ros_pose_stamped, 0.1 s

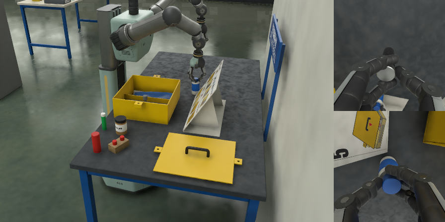R 477 -41 110, -2 -1 -100, -98 -19 2, 26, tips 0 -20 144, 23 2 144, 0 24 147, -23 14 146. L 429 255 238, 1 -1 -100, 96 27 1, 24, tips 0 17 144, 23 6 142, 0 -25 147, -23 8 142. Base. Camera 829 -1844 912, -25 83 -49, 96 29 1
right_pose: {position: {x: 0.4769, y: -0.0407, z: 0.1105}, orientation: {x: 0.770, y: -0.638, z: -0.004, w: 0.008}}
right_gripper: {position: 0.0264}
right_thumb: {thumb_x: 0.0000, thumb_y: -0.0197, thumb_z: 0.1443}
right_index: {index_x: 0.0230, index_y: 0.0022, index_z: 0.1445}
right_middle: {middle_x: 0.0000, middle_y: 0.0244, middle_z: 0.1470}
right_ring: {ring_x: -0.0230, ring_y: 0.0145, ring_z: 0.1455}
left_pose: {position: {x: 0.4287, y: 0.2546, z: 0.2375}, orientation: {x: 0.605, y: 0.796, z: -0.001, w: 0.006}}
left_gripper: {position: 0.0236}
left_thumb: {thumb_x: 0.0000, thumb_y: 0.0166, thumb_z: 0.1443}
left_index: {index_x: 0.0230, index_y: 0.0058, index_z: 0.1423}
left_middle: {middle_x: 0.0000, middle_y: -0.0247, middle_z: 0.1467}
left_ring: {ring_x: -0.0230, ring_y: 0.0084, ring_z: 0.1424}
base: {forward: 0.0000, left: 0.0000, turn_left: 0.000}

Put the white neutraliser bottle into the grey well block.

right_pose: {position: {x: 0.4765, y: -0.0409, z: 0.1342}, orientation: {x: 0.764, y: -0.645, z: -0.004, w: 0.008}}
right_gripper: {position: 0.0115}
right_thumb: {thumb_x: 0.0000, thumb_y: -0.0082, thumb_z: 0.1403}
right_index: {index_x: 0.0230, index_y: 0.0004, index_z: 0.1438}
right_middle: {middle_x: 0.0000, middle_y: 0.0119, middle_z: 0.1440}
right_ring: {ring_x: -0.0230, ring_y: 0.0100, ring_z: 0.1445}
left_pose: {position: {x: 0.4284, y: 0.2546, z: 0.2379}, orientation: {x: 0.605, y: 0.796, z: 0.000, w: 0.006}}
left_gripper: {position: 0.0088}
left_thumb: {thumb_x: 0.0000, thumb_y: 0.0042, thumb_z: 0.1391}
left_index: {index_x: 0.0230, index_y: 0.0055, index_z: 0.1424}
left_middle: {middle_x: 0.0000, middle_y: -0.0034, middle_z: 0.1391}
left_ring: {ring_x: -0.0230, ring_y: 0.0081, ring_z: 0.1424}
base: {forward: 0.0000, left: 0.0000, turn_left: 0.001}
